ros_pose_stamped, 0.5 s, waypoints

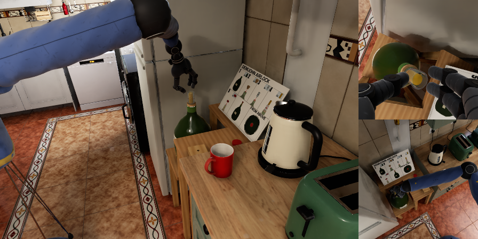R 984 -196 212, 39 12 -91, 92 -14 37, 30, tips 0 -27 177, 15 26 178, -15 25 178. Base. Camera 142 -1080 716, 57 65 -50, 73 -68 -6
pose: {position: {x: 0.9844, y: -0.1963, z: 0.2121}, orientation: {x: 0.731, y: 0.649, z: 0.192, w: 0.085}}
gripper: {position: 0.0303}
thumb: {thumb_x: 0.0000, thumb_y: -0.0272, thumb_z: 0.1772}
index: {index_x: 0.0152, index_y: 0.0258, index_z: 0.1780}
middle: {middle_x: -0.0152, middle_y: 0.0253, middle_z: 0.1782}
base: {forward: 0.0000, left: 0.0000, turn_left: 0.000}

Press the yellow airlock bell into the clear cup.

pose: {position: {x: 0.9763, y: -0.1880, z: 0.1886}, orientation: {x: 0.721, y: 0.580, z: 0.349, w: 0.147}}
gripper: {position: 0.0300}
index: {index_x: 0.0152, index_y: 0.0258, index_z: 0.1779}
middle: {middle_x: -0.0152, middle_y: 0.0253, middle_z: 0.1783}
